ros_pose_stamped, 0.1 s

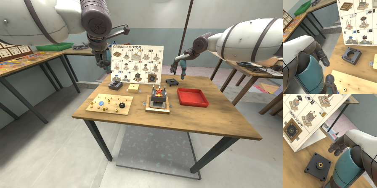R 942 -217 104, -1 0 -100, 93 37 -1, 99, tips 21 -2 153, 34 118 155, 9 118 155. L 715 226 208, 0 0 -100, -76 -65 0, 13, tips 24 -34 133, 26 -82 136, 9 -54 92. Base. Head 4 38. Camera 265 7 419, 79 6 -61, 7 -100 0
right_pose: {position: {x: 0.9421, y: -0.2171, z: 0.1041}, orientation: {x: -0.561, y: -0.828, z: 0.002, w: 0.006}}
right_gripper: {position: 0.0992}
right_thumb: {thumb_x: 0.0210, thumb_y: -0.0017, thumb_z: 0.1533}
right_index: {index_x: 0.0335, index_y: 0.1179, index_z: 0.1549}
right_middle: {middle_x: 0.0093, middle_y: 0.1179, middle_z: 0.1545}
left_pose: {position: {x: 0.7153, y: 0.2261, z: 0.2076}, orientation: {x: -0.907, y: 0.420, z: 0.001, w: 0.001}}
left_gripper: {position: 0.0134}
left_thumb: {thumb_x: 0.0240, thumb_y: -0.0341, thumb_z: 0.1334}
left_index: {index_x: 0.0259, index_y: -0.0819, index_z: 0.1356}
left_middle: {middle_x: 0.0085, middle_y: -0.0541, middle_z: 0.0923}
base: {forward: 0.0000, left: 0.0000, turn_left: 0.000}
head: {pan: 0.075, tilt: 0.661}

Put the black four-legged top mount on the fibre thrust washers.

right_pose: {position: {x: 0.9597, y: -0.1989, z: 0.0764}, orientation: {x: -0.567, y: -0.824, z: -0.004, w: 0.001}}
right_gripper: {position: 0.0987}
right_thumb: {thumb_x: 0.0210, thumb_y: -0.0016, thumb_z: 0.1533}
right_index: {index_x: 0.0335, index_y: 0.1180, index_z: 0.1549}
right_middle: {middle_x: 0.0093, middle_y: 0.1181, middle_z: 0.1545}
left_pose: {position: {x: 0.7195, y: 0.2805, z: 0.2142}, orientation: {x: -0.880, y: 0.474, z: 0.000, w: -0.002}}
left_thumb: {thumb_x: 0.0240, thumb_y: -0.0344, thumb_z: 0.1334}
left_middle: {middle_x: 0.0085, middle_y: -0.0541, middle_z: 0.0925}
